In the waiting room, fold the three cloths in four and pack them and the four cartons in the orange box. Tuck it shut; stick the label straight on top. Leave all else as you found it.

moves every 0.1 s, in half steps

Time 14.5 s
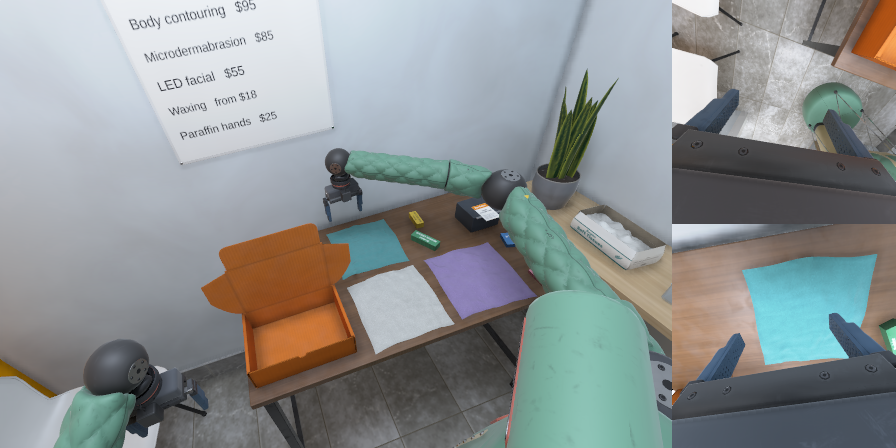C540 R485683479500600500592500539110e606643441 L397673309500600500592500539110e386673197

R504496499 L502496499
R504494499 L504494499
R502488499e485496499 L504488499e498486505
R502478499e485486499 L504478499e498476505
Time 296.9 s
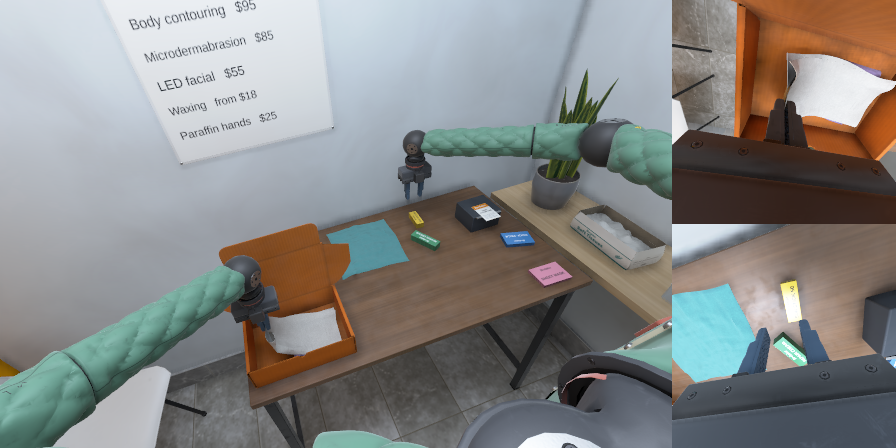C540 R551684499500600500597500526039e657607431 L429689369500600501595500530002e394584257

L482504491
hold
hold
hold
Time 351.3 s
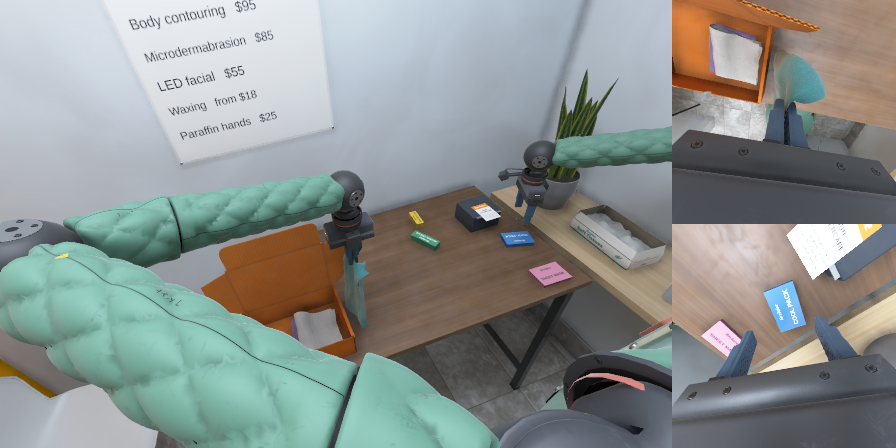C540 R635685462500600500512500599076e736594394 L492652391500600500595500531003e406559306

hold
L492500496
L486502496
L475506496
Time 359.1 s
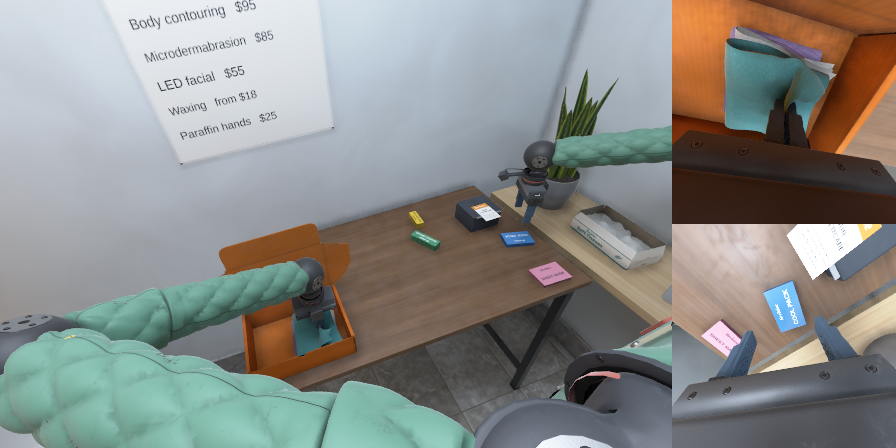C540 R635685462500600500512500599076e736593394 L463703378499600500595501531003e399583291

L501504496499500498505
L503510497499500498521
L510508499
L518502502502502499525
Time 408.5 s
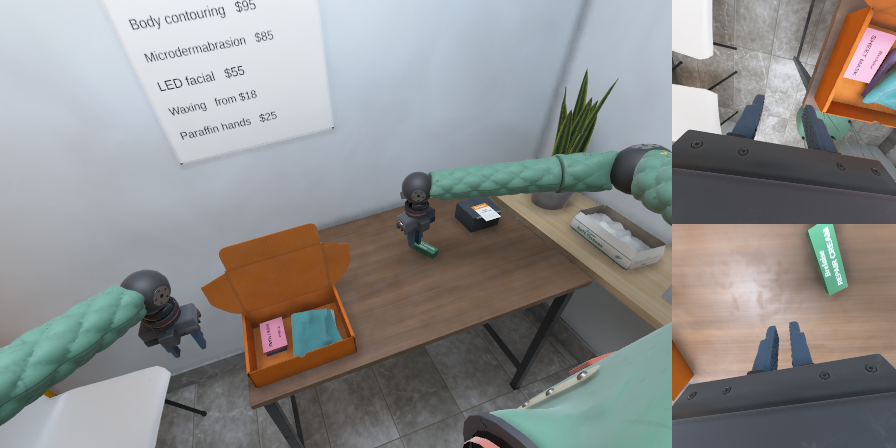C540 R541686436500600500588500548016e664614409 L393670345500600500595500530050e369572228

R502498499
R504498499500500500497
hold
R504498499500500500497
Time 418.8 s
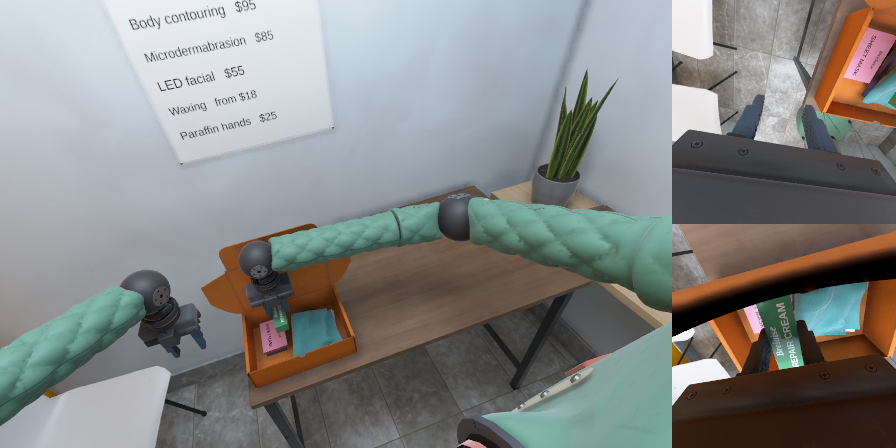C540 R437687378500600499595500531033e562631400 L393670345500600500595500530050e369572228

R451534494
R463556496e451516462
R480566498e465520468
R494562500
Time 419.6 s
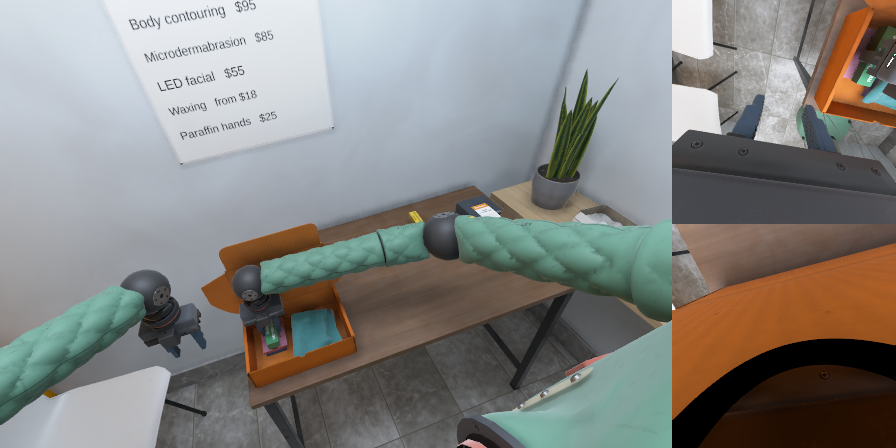C540 R428706377500600500595500531033e554638392 L393670346500600500595500530050e369572228

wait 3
R504496499
hold
R504494499
hold
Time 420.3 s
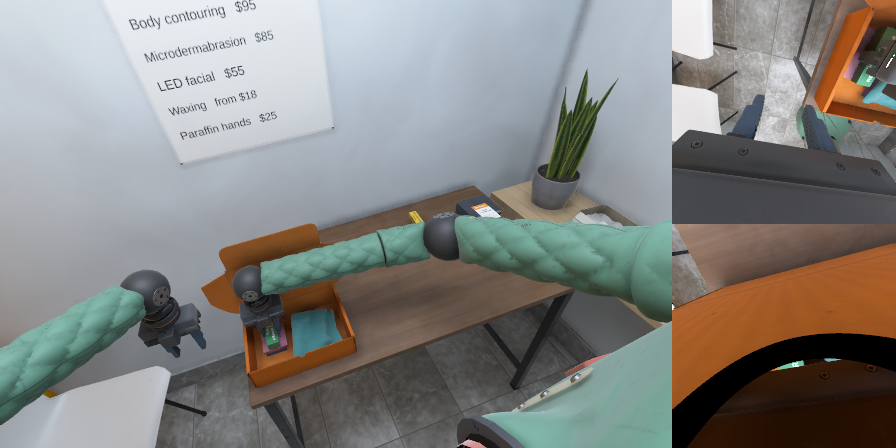C540 R428706377500600500595500531033e554638392 L393670346500600500595500530050e369572228

R504496499
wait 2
R501498497
R503502497
R503506497
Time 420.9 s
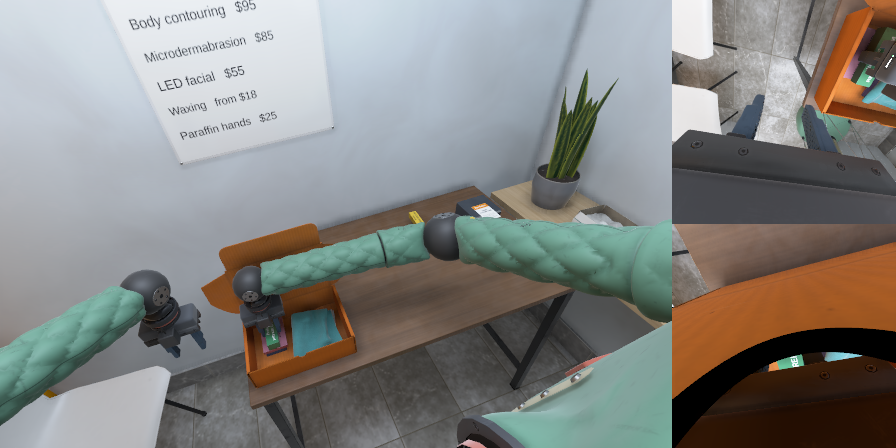C540 R428706377500600500595500531033e554638392 L393670346500600500595500530050e369572228

R504508499
R503508497
R504496499
hold
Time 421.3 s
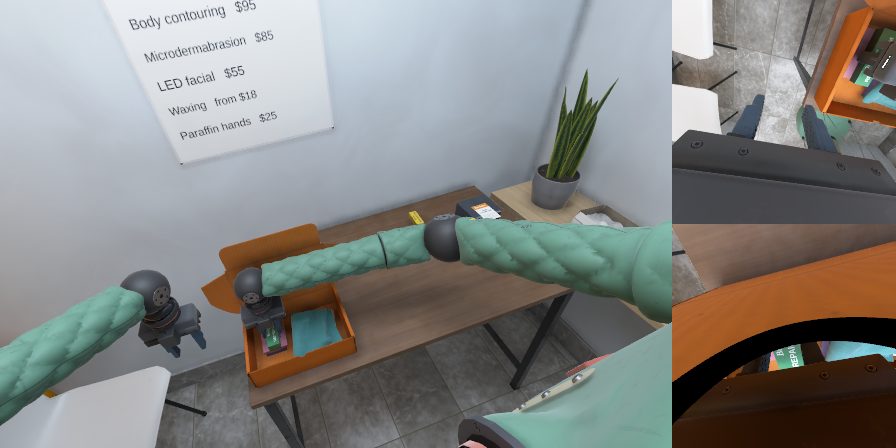C540 R428707377500600500595500531033e554639391 L393670345500600500595500530050e369572228

R502496499
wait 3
R502498499
hold
hold
R502500499502500499513
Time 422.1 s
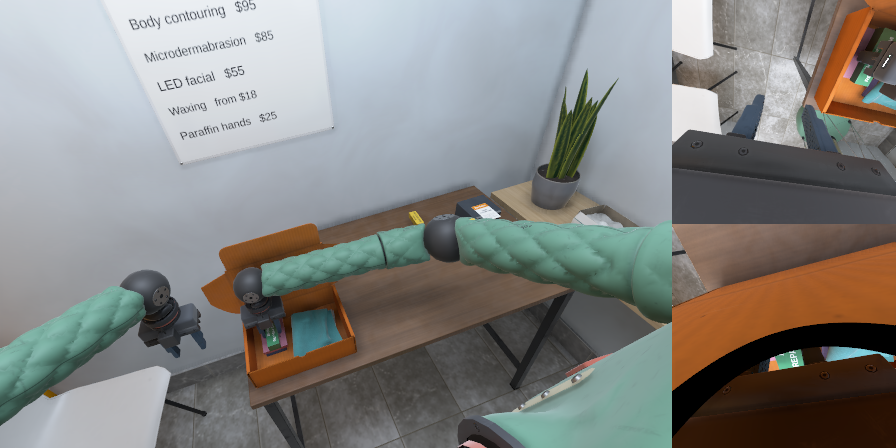C540 R428707377500600500595500531033e554639391 L393670345500600500595500530050e369572228

hold
hold
hold
hold
R504494499
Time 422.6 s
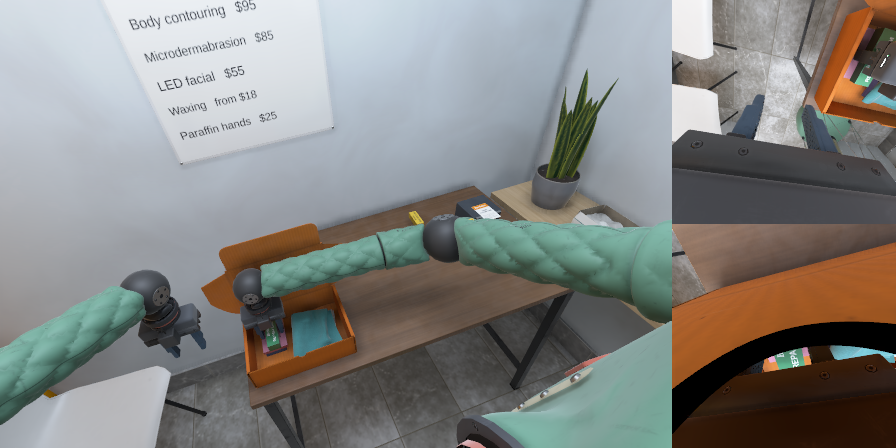C540 R428708377500600500595499531046e553639391 L393670346500600500595500530050e369572228

hold
hold
hold
R502480499
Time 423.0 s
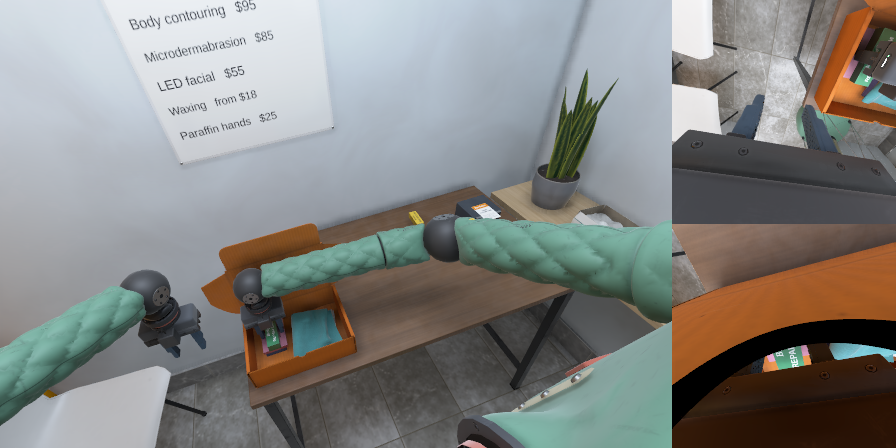C540 R428707377500600500595499531046e554639391 L393670345500600500595500530050e369572228

R503460497
R503436497498502501500
R508422497
R521412499e503466522
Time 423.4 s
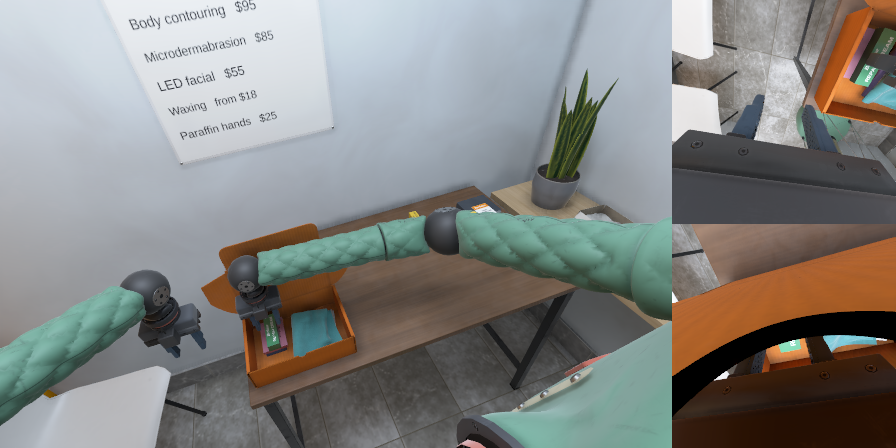C540 R429694377500600500595500530046e554635394 L393670346500600500595500530050e369572228

R542414498e519468530
R564432501e541480532
R581460502e555496530
R593480506
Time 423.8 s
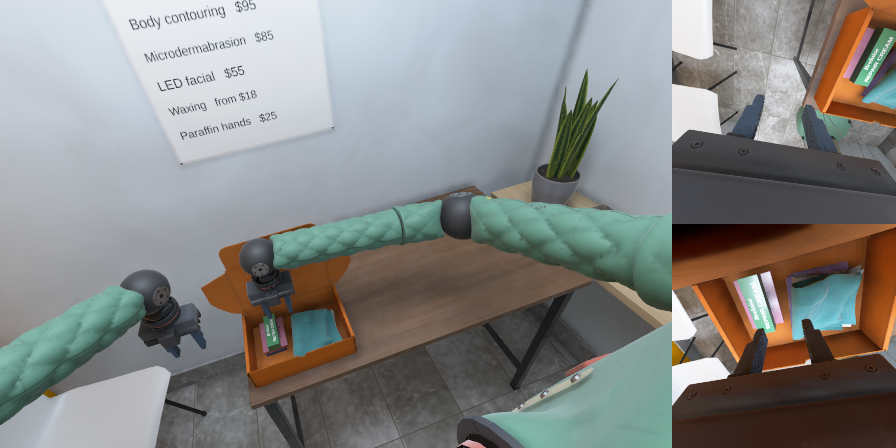C540 R442683377500600500595500530046e564631401 L393670346500600500595500530050e369572228

R597488506
R601492510
R608494513e589506526
R608494520e591500525
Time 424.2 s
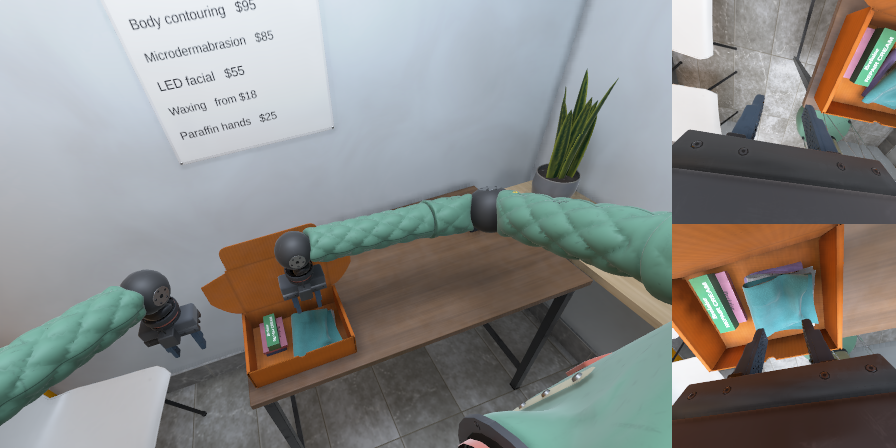C540 R463681379500600500595500530046e584632407 L393670346500600500595500530050e369572228

R608494524e593498523
R601498529e589498518
R597498536
R591498543
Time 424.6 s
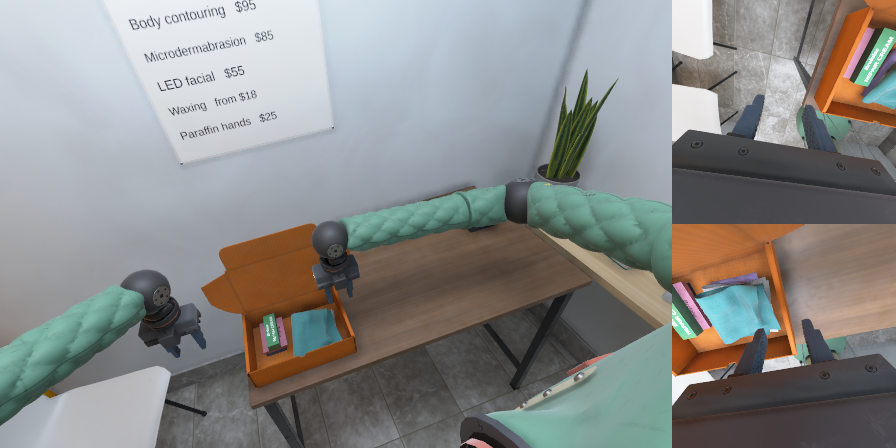C540 R484681386500600500595500530046e605631412 L393670346500600500595500530050e369572228

R590500547
R590500551
R591500555e589484505
R588500558e584478505
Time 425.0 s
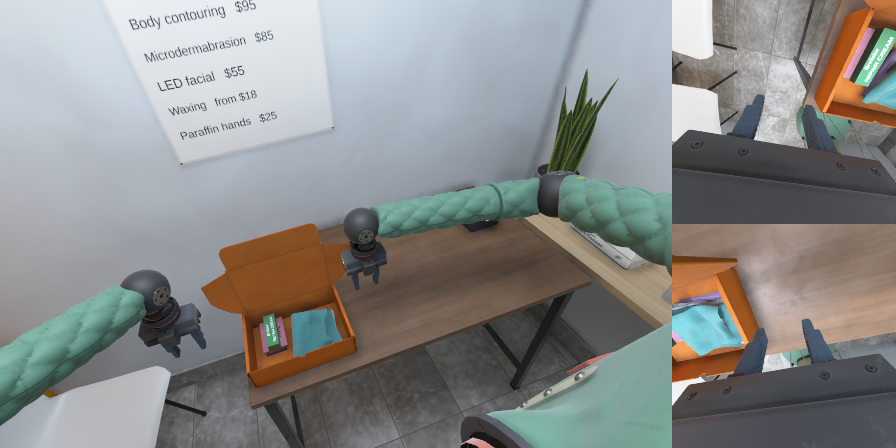C540 R502681396500600500595500530046e625629413 L393670346500600500595500530050e369572228

R587500561e583480501
R582500558e575484497
R580502561e576482495
R575502563
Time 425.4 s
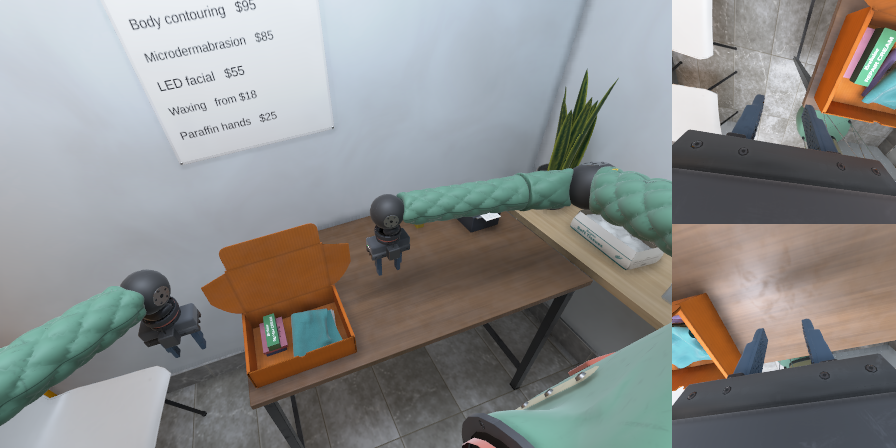C540 R519682409500600500595500530046e643625412 L393670346500600500595500530050e369572228

R570502562
R563502565
R558502571500502500500
R553504579
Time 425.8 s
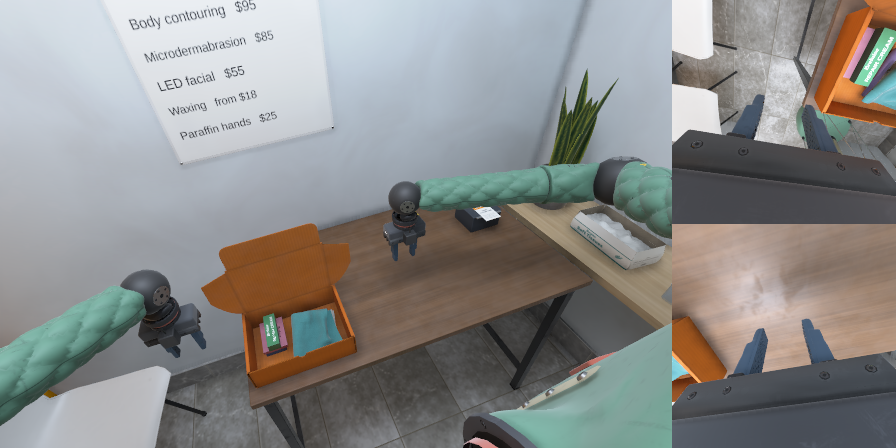C540 R532683423500600499596500529046e656622410 L393670345500600500595500530050e369572228

R550506589500504500500e525484498
R543506595e513484502
R541508600e505488502
R537510606500502500500e495494504
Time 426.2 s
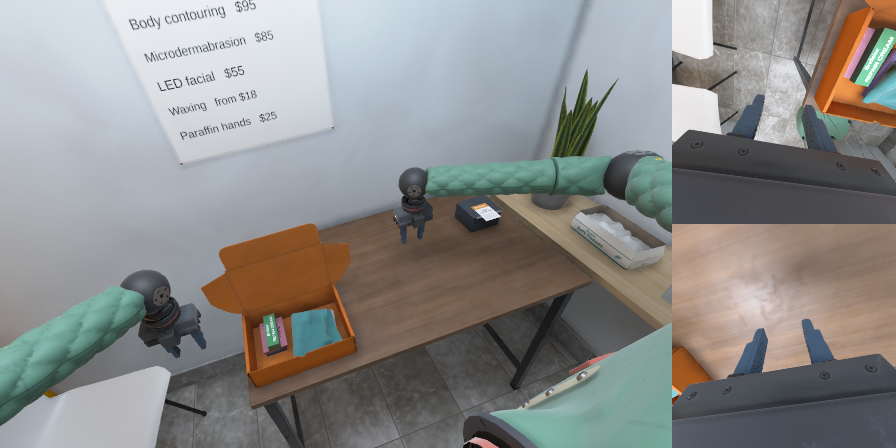C540 R541685443500600499596500528046e662618409 L393670346500600500595500530050e369572228

R532510605e486496507
R530512606503504501500e478496510
R529514608
R525514603
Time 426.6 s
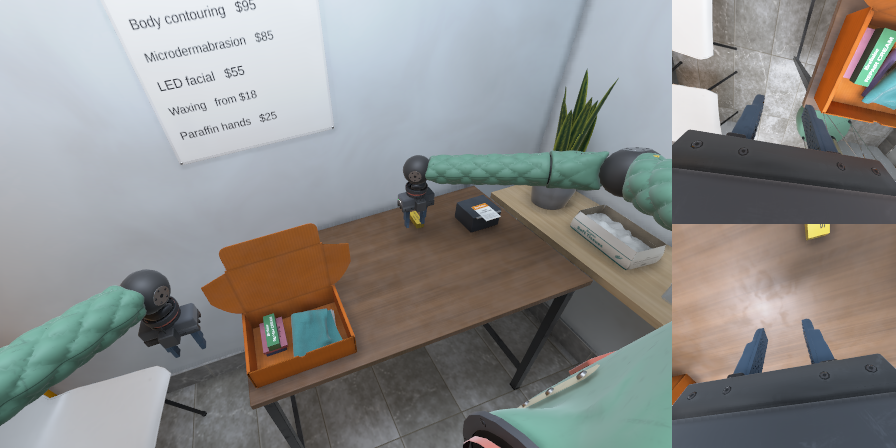C540 R547689466500600499597501526046e660616410 L393670346500600500595500530050e369572228

R524518600500502500500
R524522593502504499500
R522524588502504499500
R521526579
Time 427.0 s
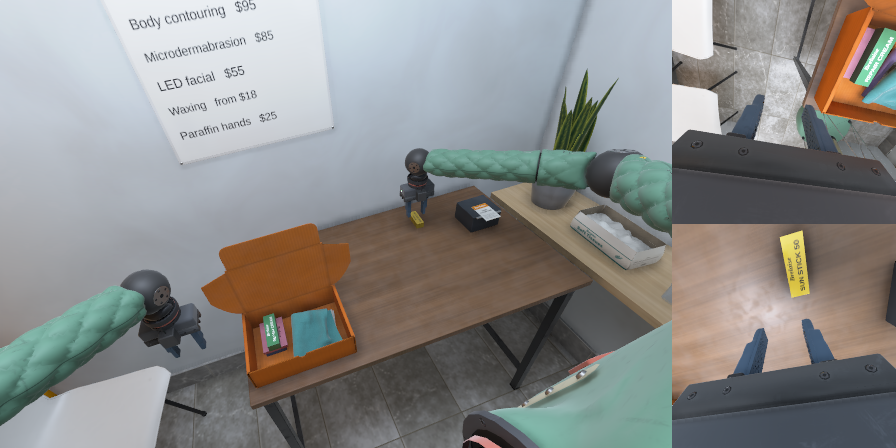C540 R551694485500600499597500523046e654618412 L393670346500600500595500530050e369572227

R520528571502502499500
R520542559e448514508
R518554545e449518505
R512554530
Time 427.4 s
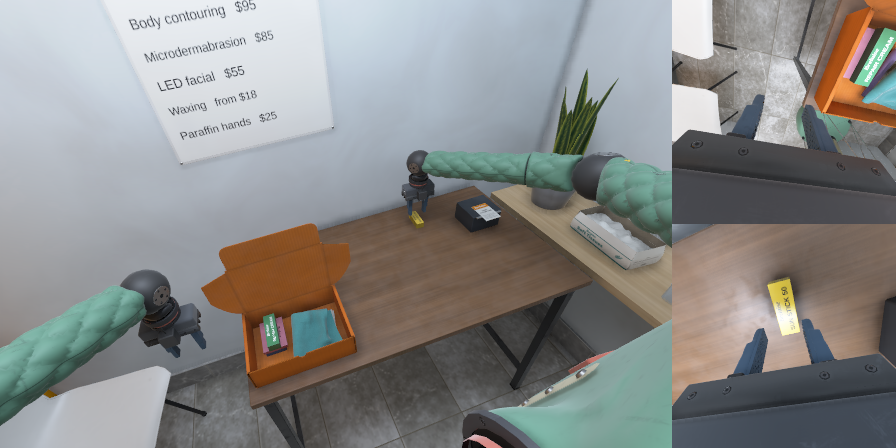C540 R555703497500600499597500523046e647619413 L393670346500600500595500530050e369572227

R508544518
R505522507
hold
hold
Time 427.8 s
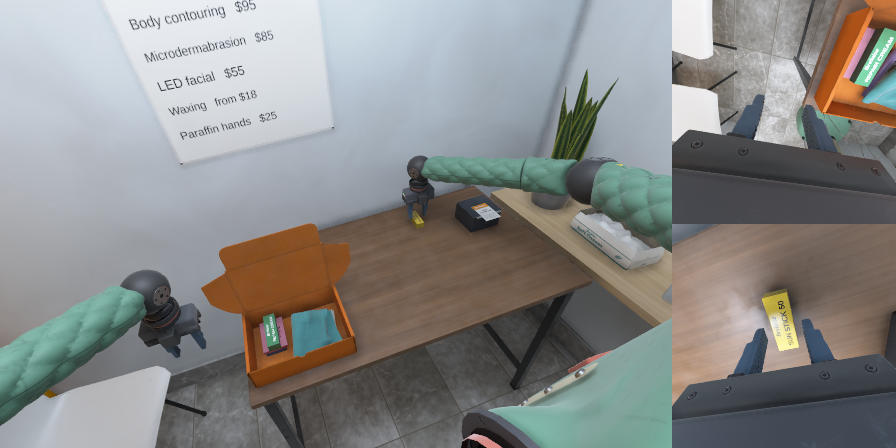C540 R556708499500600500597500523046e644622413 L393670346500600500595500530050e369572227

R502496499
hold
R500498506
R498498513
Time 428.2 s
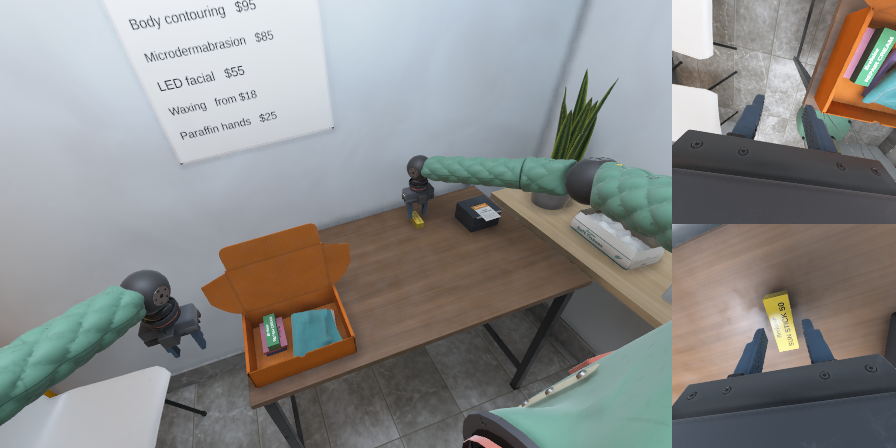C540 R555708500500600500597500523046e644622413 L393670345500600500595500530050e369572227

R495498523501500502500
R494502525
R496506518
R499510509500500500497
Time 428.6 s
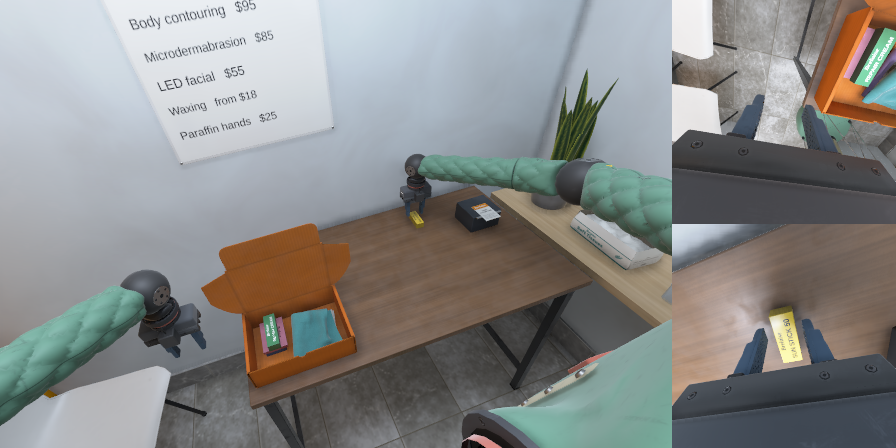C540 R554709505500600500597500523046e639623414 L393670346500600500595500530050e369572227

R501516502
R501522497
R502522499
R502516499
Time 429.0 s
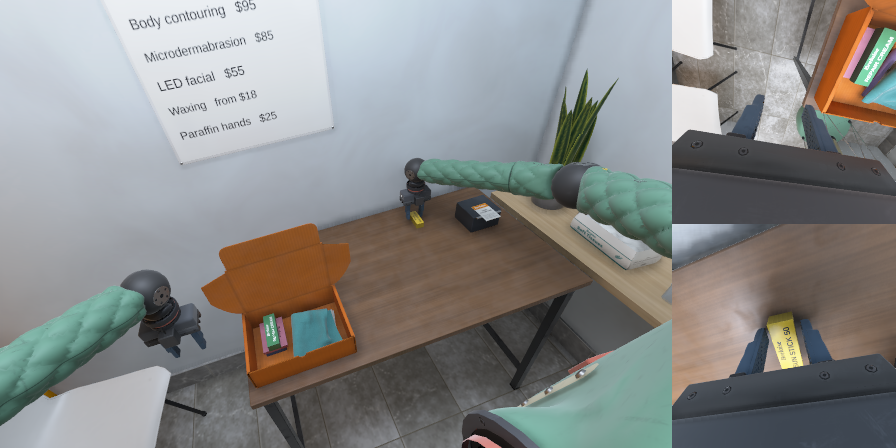C540 R554714505500600500597500523043e637625413 L393670345500600500595500530050e369572227

R501508497
R504502499
hold
hold
R504498499501500502497
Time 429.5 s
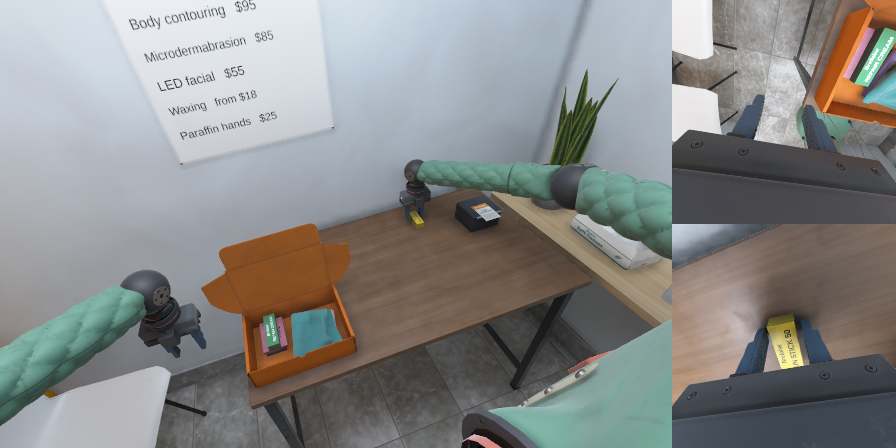C540 R554715505500600500597500523043e636625413 L393670345500600500595500530050e369572227

hold
hold
R501496497500500500497
hold
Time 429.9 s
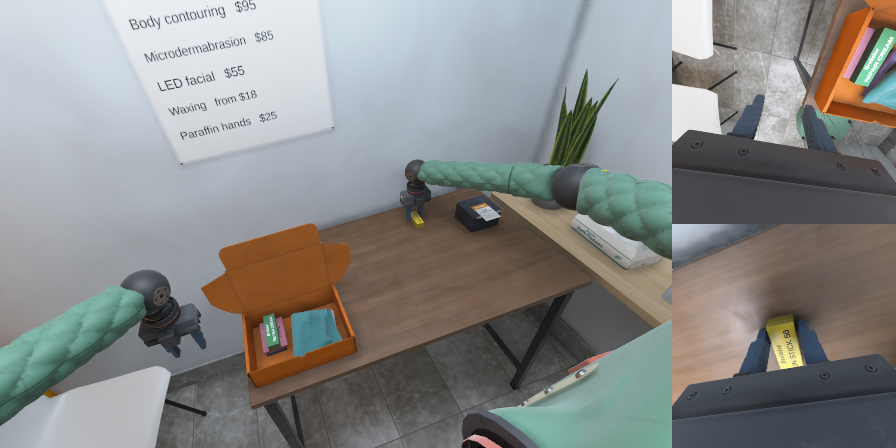C540 R554715505499600500597501523037e636626413 L393670346500600500595500530050e369572227

R501496497500500500497
hold
R502498499500500500497
hold
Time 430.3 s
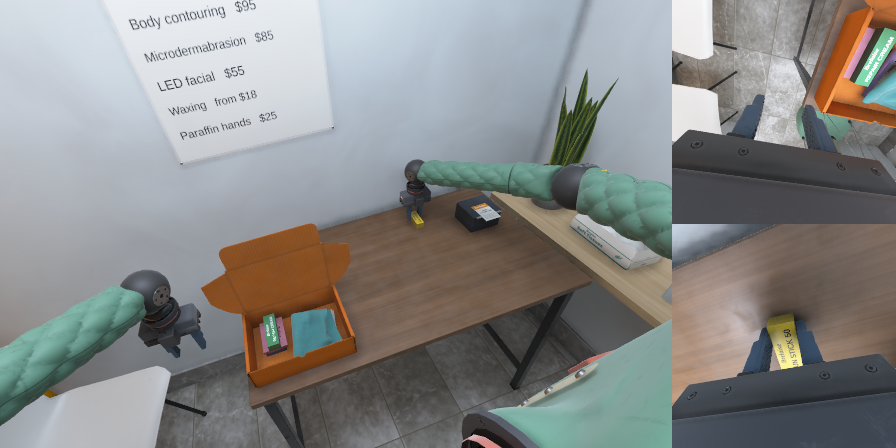C540 R554715505499600500597501523031e636625413 L393670346500600500595500530050e369572227

R504498499500500500497
R504496499
R503496497500500500497
R501496497
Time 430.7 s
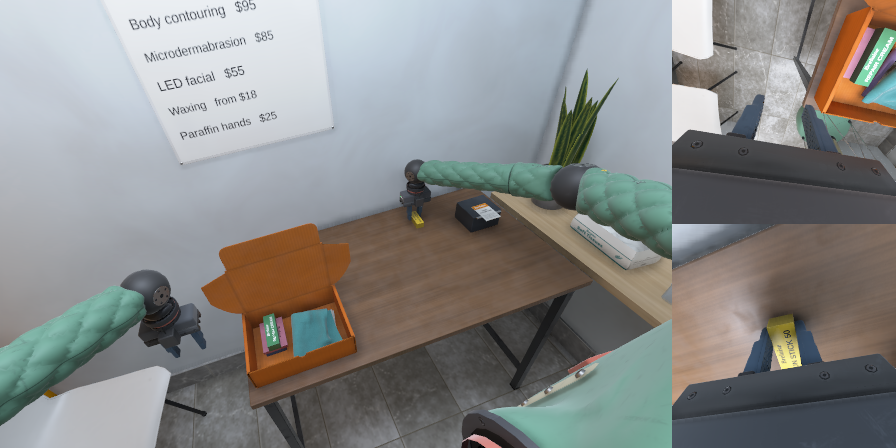C540 R554715505500600500597500523029e636625413 L393670346500600500595500530050e369572227

R502498499500500500497
hold
hold
hold
R502492495
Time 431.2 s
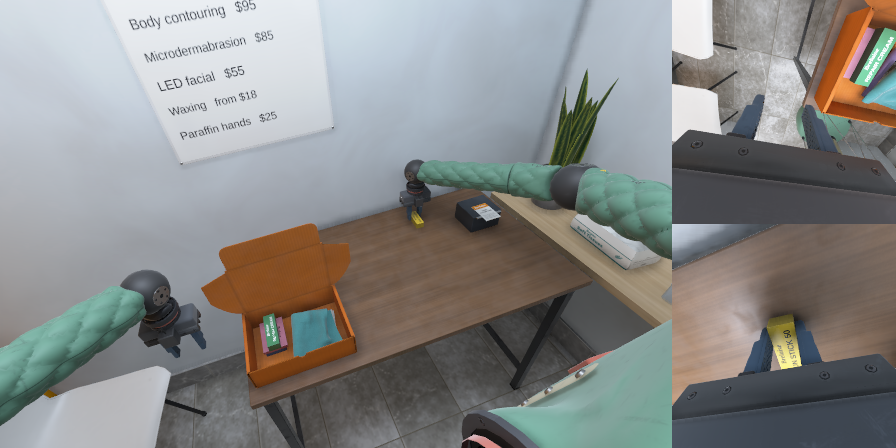C540 R554715505500600500597500523029e636626413 L393670346500600500595500530050e369572227

R502486493
R502482493
R501482491e487494505
R501484491e487494505
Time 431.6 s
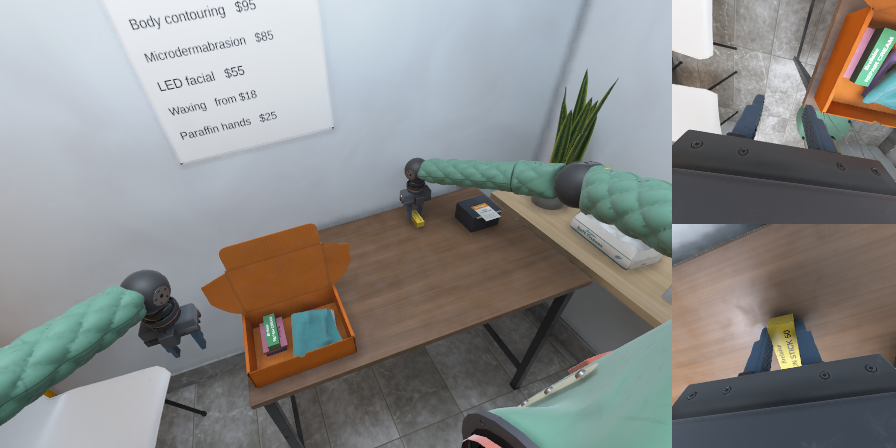C540 R554712503500600500597500523029e638624413 L393670345500600500595500530050e369572227

R501484491
R499482492
R502484493
hold
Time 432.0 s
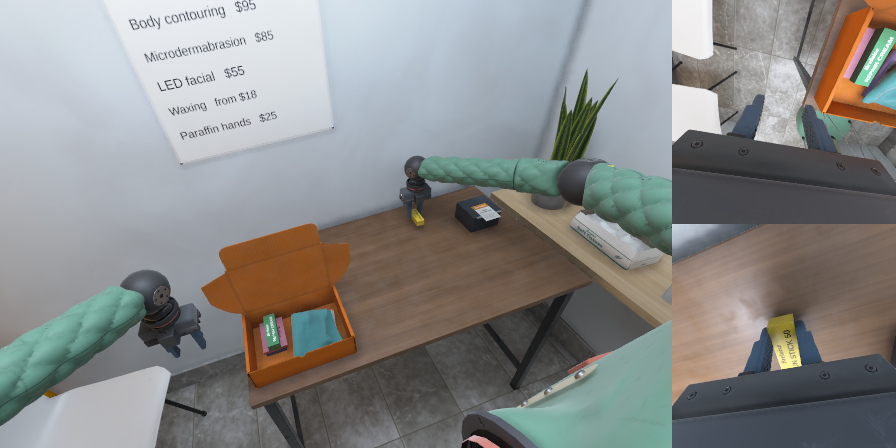C540 R553710502500600500597500523029e640623413 L393670346500600500595500530050e369573227

R503494497
hold
hold
R502498499502500499500
hold
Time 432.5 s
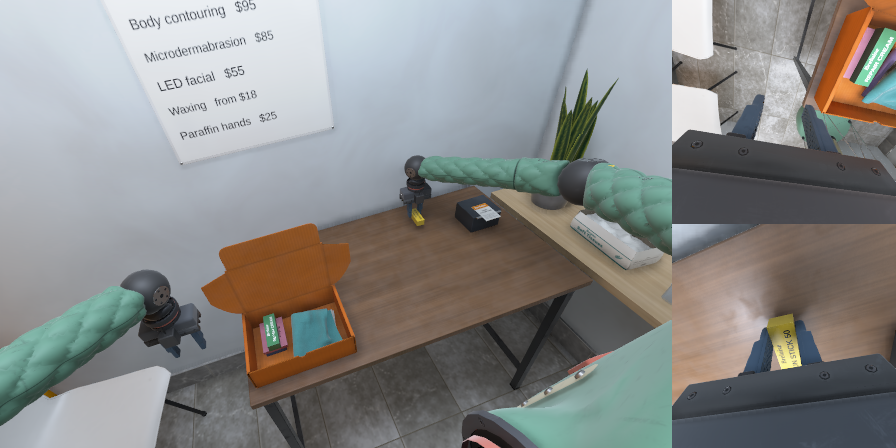C540 R553709502500600500597500523029e640623414 L393670346500600500595500530050e369573227

hold
R503494484501496502500
R503494467501494502500
R504492446500490500500
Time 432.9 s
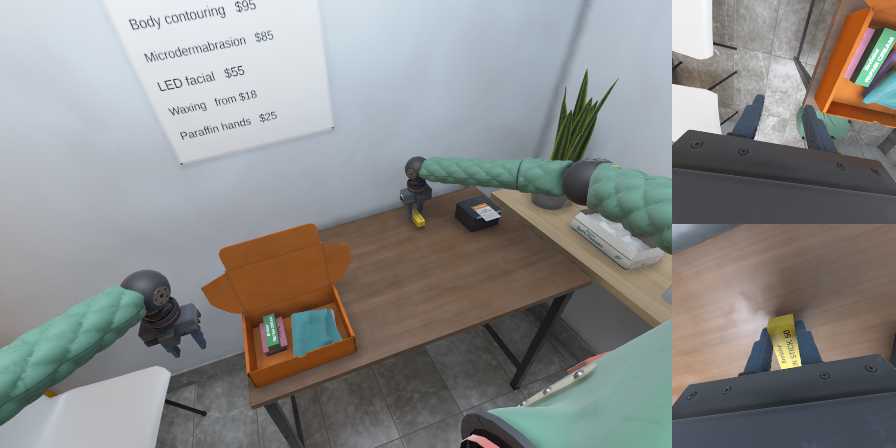C540 R554709499499600501597500525029e643623413 L393670346500600500595500530050e369573227

R499488430500486500500
R497486418498484501500e529500492
R495486411498484501500e529498492
R493486412500484500500e525500493
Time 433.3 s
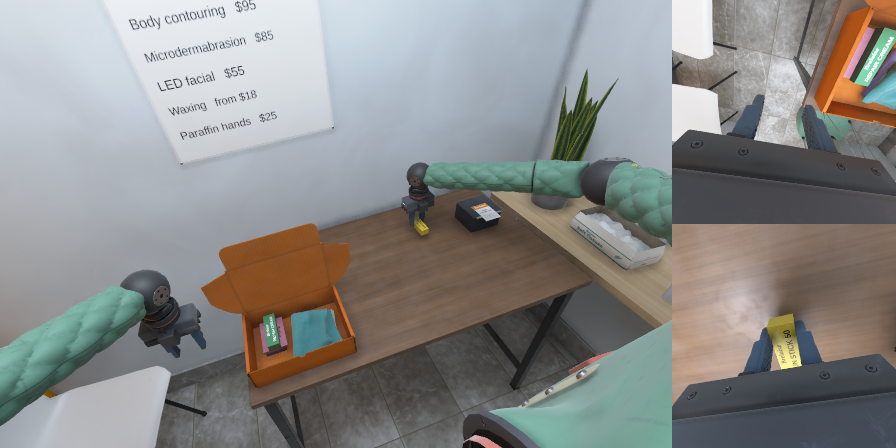C540 R552707484500600501594500535029e653622410 L393670345500600500595500530050e369572227

R493486412500482500500e523504492
R490486415498482501500e516506492
R488484415498482501500e513504494
R483486415498482501500e506500498
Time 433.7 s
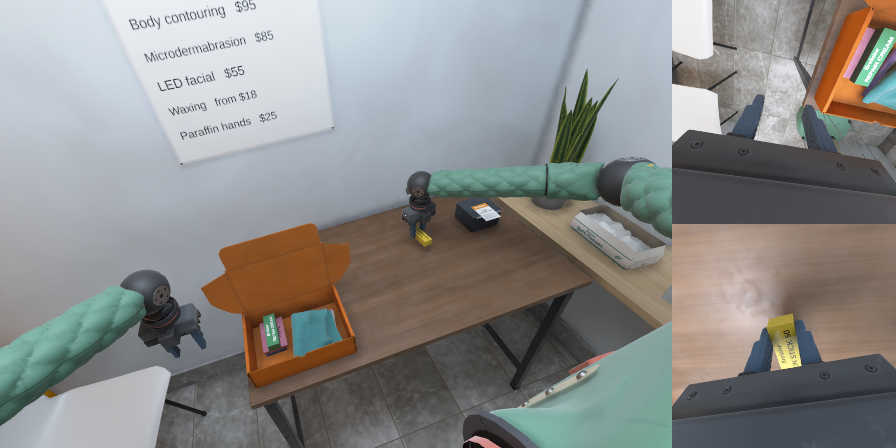C540 R549704465499600501588500547029e660622408 L393670346500600500595500530050e369572227

R483484419498484501500e502500499
R481484420500484500500
R481484420500484500500
R479484421498482501500
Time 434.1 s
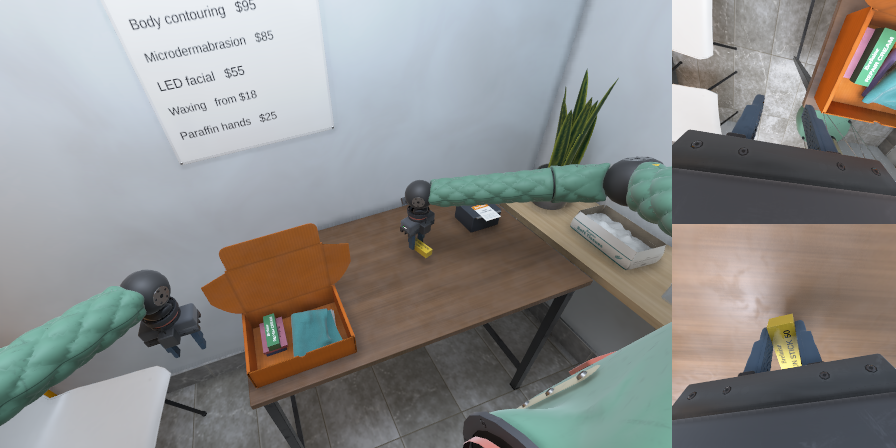C540 R545702449499600501582500557029e663621407 L393670345500600500595500530050e369572228

R478482423498482501500
R474484426500484500500
R471484423500484500500
R470484426500482500500
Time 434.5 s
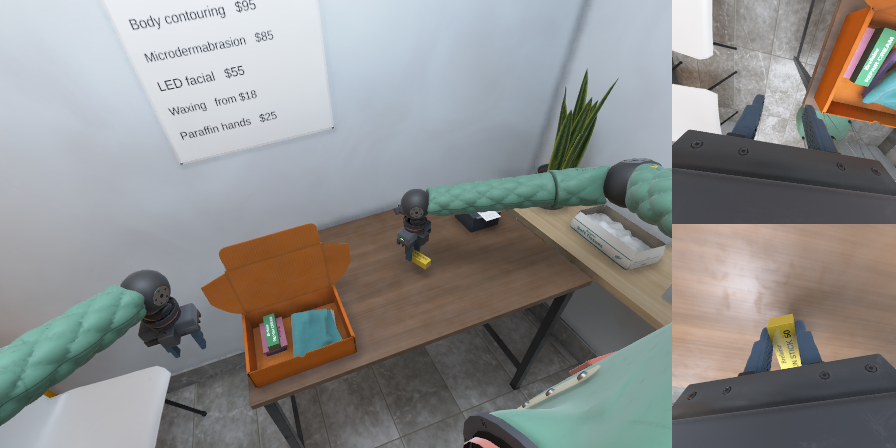C540 R539699433499600501575500567029e662622407 L393670346500600500595500530050e369572228

R471482428497482499500e469504509
R471482429497482499500e468502511
R467482429500482500500e463504511
R465480430500480500500
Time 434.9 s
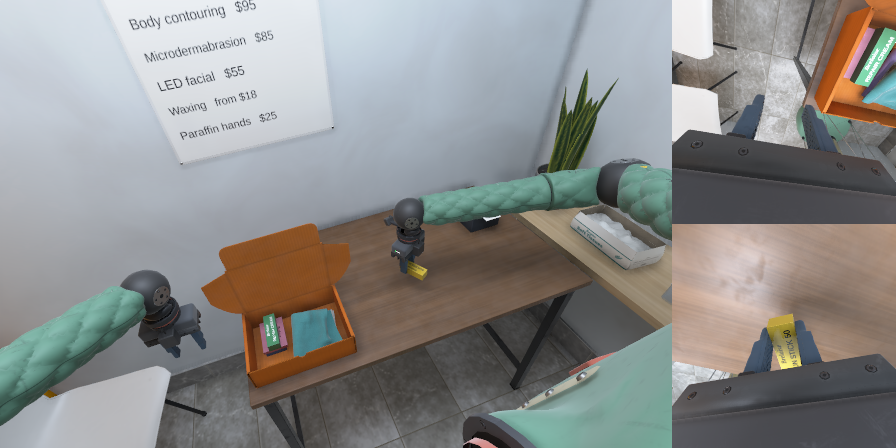C540 R532696419500600500565500576029e657623409 L393670345500600500595500530050e369573228

R461476425500480500500
R461478423500478500500
R458478421500478500500
R455476425498478501500
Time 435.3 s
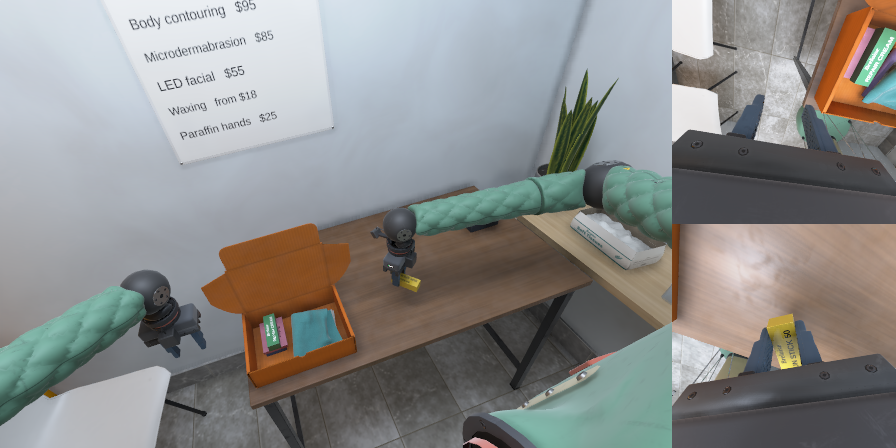C540 R523691404500600501553500585029e649624411 L393670345500600500595500530050e369572228

R455476431498480501500e439504513
R472484457500488500500
R492492482
R503498497
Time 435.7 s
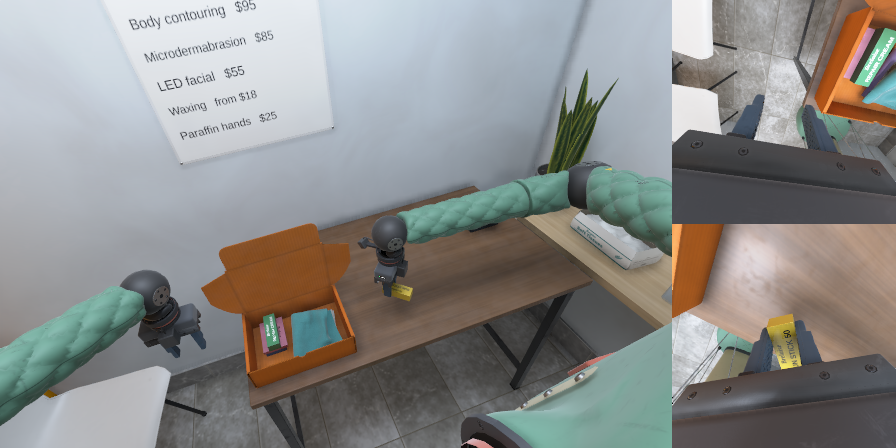C540 R516688394500600500545500589029e641625412 L393670346500600500595500530050e369572228

hold
hold
hold
R499498498
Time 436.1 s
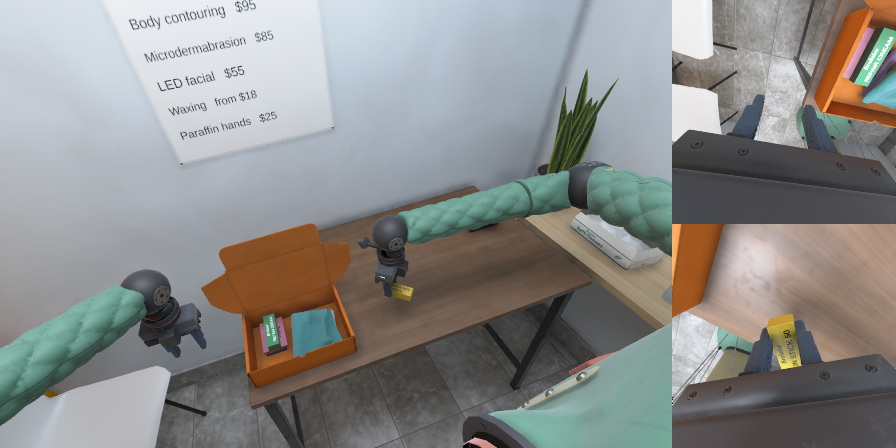C540 R517689394500600500545500589029e641625412 L393670346500600500595500530050e369572228

hold
hold
hold
R481492475500490500500
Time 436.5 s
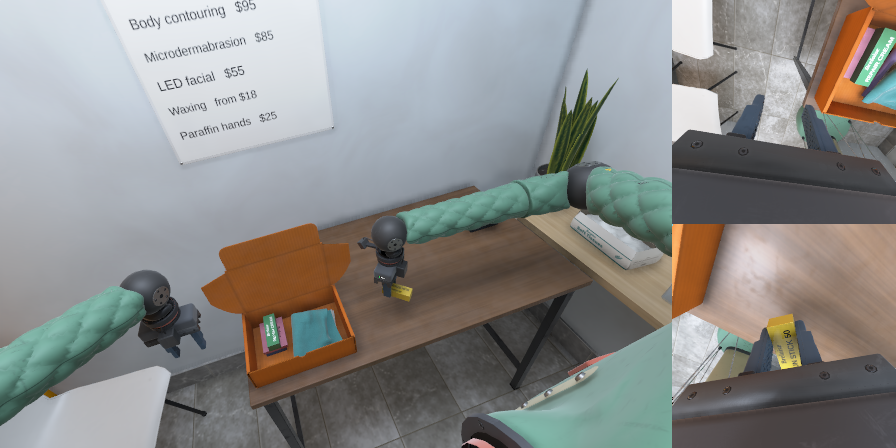C540 R516689394500600500545500589029e641625412 L393670345500600500595500530050e369572228

R456484452500482500500
R441482444501478502500
R439486451501478502500
R439490460500478500500e417500505
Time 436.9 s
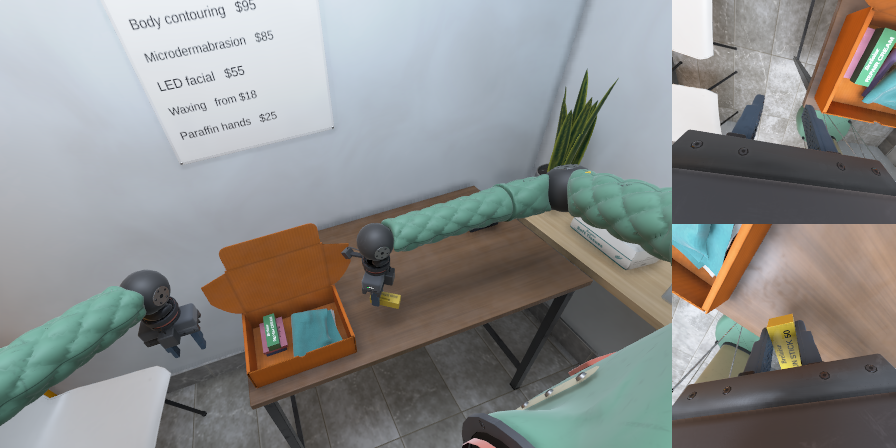C540 R505686385499600500532500595029e628626414 L393670345500600500595500530050e369572228

R437490465500476500500
R436492469500474500500
R434494470500474500500
R432492469500472500500
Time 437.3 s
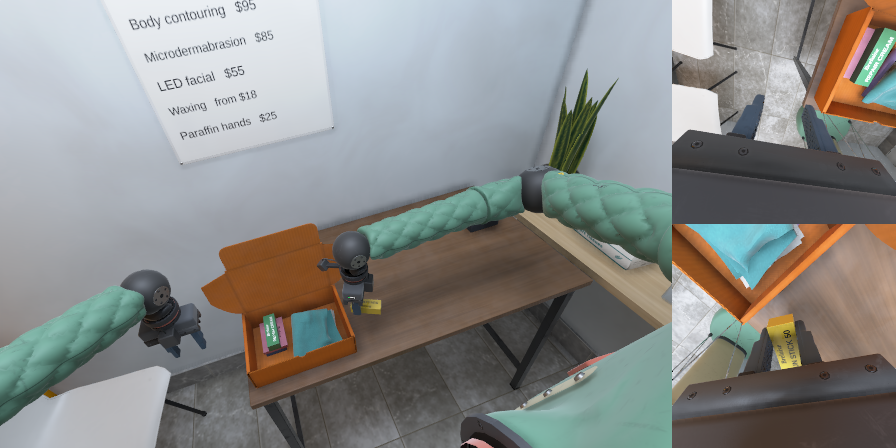C540 R491685378500600500514500599029e612626414 L393670346500600500595500530050e369572228

R432492469501472502500
R433494466501474502500
R434496468500474500500e416492491
R431496467500474500500
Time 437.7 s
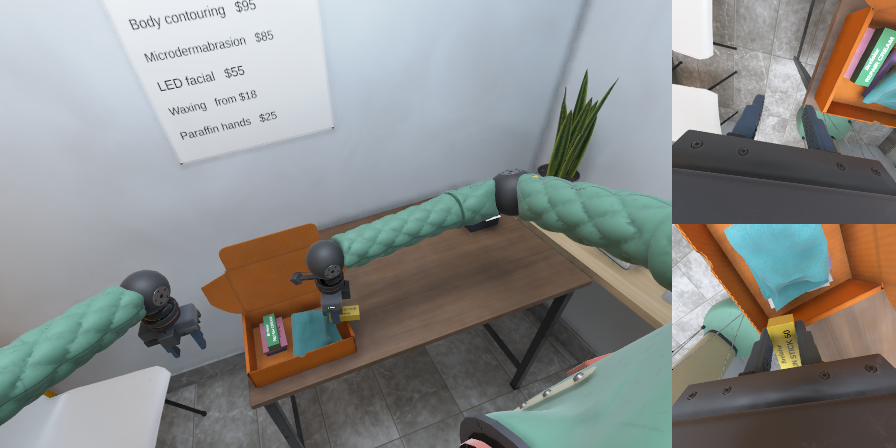C540 R476685372500600500495500600029e596625413 L393670345500600500595500530050e369572228

R430494469501474502500
R430496469501480502500
R428496468500484500500
R425498467500488500500
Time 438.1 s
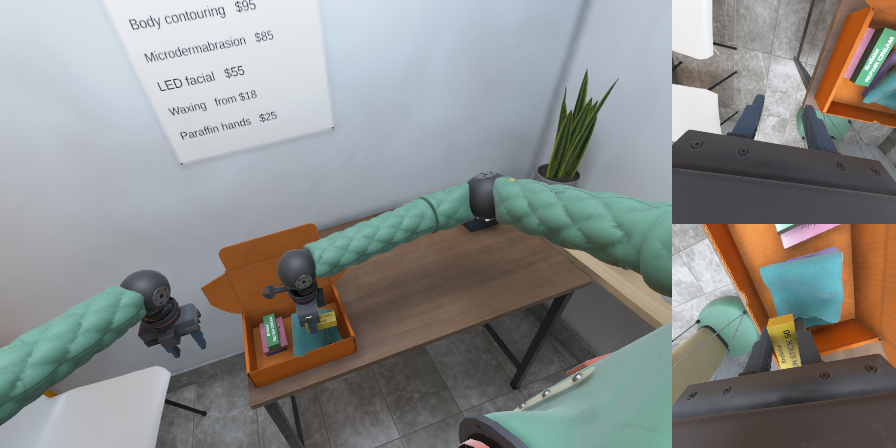C540 R461685366500600500479500598029e579624410 L393670346500600500595500530050e369572228

R421498466501490502500
R419502469501492502500e412498465
R419502469500492500500e412496461
R427504472500492500500e419498460
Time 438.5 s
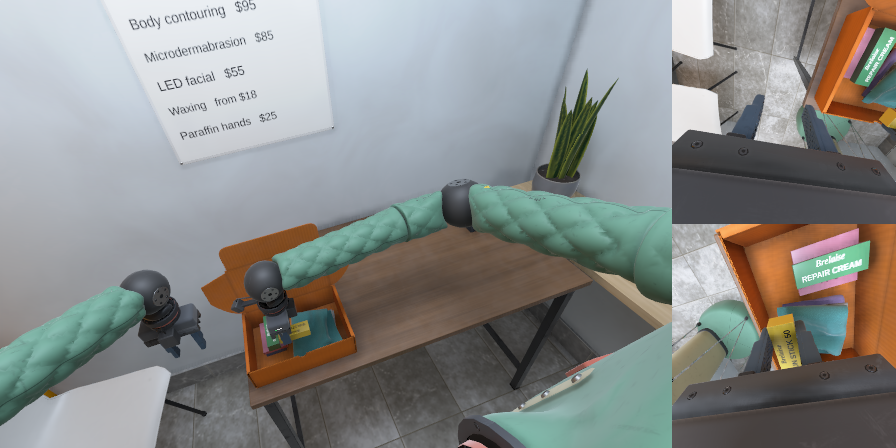C540 R443685360500600500473500596029e562623404 L393670345500600500595500530050e369572228

R431508473501492502500
R437526477
R443540477
R468554486
